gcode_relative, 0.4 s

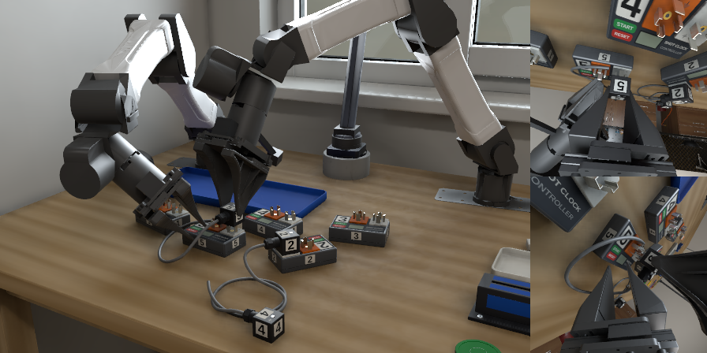R 447 -107 36, -22 68 -69, -66 42 62, 25. L 409 -58 66, 56 -12 -82, 21 98 0, 27. Camera 1159 345 408, -86 -40 -33, -41 91 -2

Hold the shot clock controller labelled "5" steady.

T1 G91 G1 X-2.5 Y1.4 Z-9.3 A0.7 B0.8 C-0.1 S24.8
T2 G91 G1 X2.1 Y-2.3 Z-0.4 A-0.6 B-0.6 C0.0 S22.4
